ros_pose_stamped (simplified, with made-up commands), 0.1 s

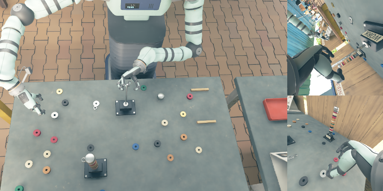R 551 -442 162, -12 46 -88, 96 26 0, 28, tips 13 11 91, 13 67 91, 5 37 62. L 493 -76 155, 98 -1 -18, 0 100 -8, 27, tips 13 -11 92, 13 -66 91, 5 -36 59. Base. Camera 981 -148 1142, -42 13 -90, 9 99 10
right_pose: {position: {x: 0.5513, y: -0.4425, z: 0.1619}, orientation: {x: -0.588, y: -0.771, z: -0.148, w: 0.193}}
right_gripper: {position: 0.0281}
right_thumb: {thumb_x: 0.0130, thumb_y: 0.0113, thumb_z: 0.0908}
right_index: {index_x: 0.0131, index_y: 0.0675, index_z: 0.0912}
right_middle: {middle_x: 0.0051, middle_y: 0.0365, middle_z: 0.0620}
left_pose: {position: {x: 0.4927, y: -0.0762, z: 0.1554}, orientation: {x: -0.026, y: 0.767, z: -0.029, w: 0.641}}
left_gripper: {position: 0.0273}
left_thumb: {thumb_x: 0.0129, thumb_y: -0.0112, thumb_z: 0.0917}
left_index: {index_x: 0.0131, index_y: -0.0659, index_z: 0.0914}
left_middle: {middle_x: 0.0053, middle_y: -0.0362, middle_z: 0.0595}
base: {forward: 0.0000, left: 0.0000, turn_left: 0.000}

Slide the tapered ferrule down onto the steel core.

right_pose: {position: {x: 0.5515, y: -0.4423, z: 0.1618}, orientation: {x: -0.588, y: -0.771, z: -0.148, w: 0.193}}
right_gripper: {position: 0.0277}
right_thumb: {thumb_x: 0.0131, thumb_y: 0.0113, thumb_z: 0.0908}
right_index: {index_x: 0.0131, index_y: 0.0673, index_z: 0.0913}
right_middle: {middle_x: 0.0049, middle_y: 0.0365, middle_z: 0.0624}
left_pose: {position: {x: 0.4914, y: -0.0590, z: 0.1610}, orientation: {x: -0.071, y: 0.804, z: -0.039, w: 0.589}}
left_gripper: {position: 0.0285}
left_thumb: {thumb_x: 0.0124, thumb_y: -0.0113, thumb_z: 0.0901}
left_index: {index_x: 0.0123, index_y: -0.0674, index_z: 0.0913}
left_middle: {middle_x: 0.0053, middle_y: -0.0362, middle_z: 0.0625}
base: {forward: -0.0001, left: 0.0000, turn_left: 0.000}
